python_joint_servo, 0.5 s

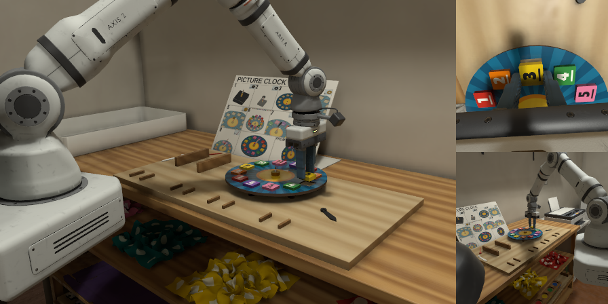R joints 40 47 91 0 41 68, 518 -385 874, 1 -1 -100, -95 32 -1, 31. Torso joints 533. Base. Camera -443 -612 1201, 88 40 -27, 41 -91 -3
arm.servo_j([0.700, 0.825, 1.583, 0.002, 0.721, 1.194])
arm.gripper.move(0.031)
torso.move(0.533)
base.move(0.000, 0.000, 0.000)

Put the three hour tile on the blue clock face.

arm.servo_j([0.700, 0.846, 1.581, 0.001, 0.702, 1.193])
arm.gripper.move(0.021)
